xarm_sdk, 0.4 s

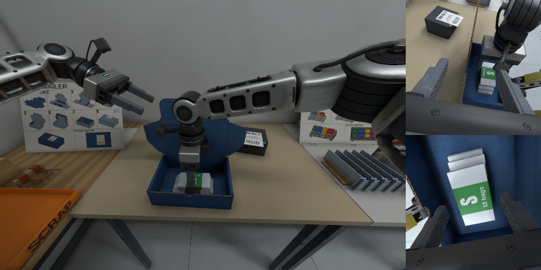R 410 46 77, 0 0 -100, 100 0 0, 75. L 488 185 264, 1 -87 -50, -100 1 -4, 70. Base. Camera 129 4 400, 83 4 -55, 5 -100 0
right.set_servo_cartesian([410.1, 46.4, 77.3, -179.9, 0.0, 90.1])
right.set_gripper_position(579)
left.set_servo_cartesian([487.6, 184.8, 263.5, -175.8, -59.8, -93.9])
left.set_gripper_position(540)
base.move(0.0, 0.0, 0.0)

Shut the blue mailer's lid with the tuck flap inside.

right.set_servo_cartesian([407.9, -6.2, 125.9, -180.0, -6.0, 90.1])
right.set_gripper_position(464)
left.set_servo_cartesian([487.5, 184.7, 263.5, -175.8, -59.8, -93.9])
base.move(0.2, -0.1, 0.0)
